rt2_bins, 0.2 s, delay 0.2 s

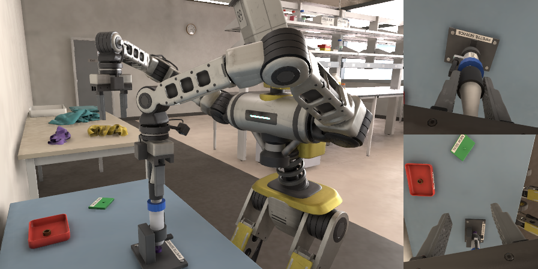R 435 -296 1089, 0 0 -100, -99 -12 0, 58. L 445 -25 945, 1 0 -100, 15 99 0, 32. Base. Camera 755 553 1208, -60 -77 -20, -79 61 0

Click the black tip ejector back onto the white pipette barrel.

0 128 128 128 128 128 128 121 128 128 128 128 128 128 125 128 128 128
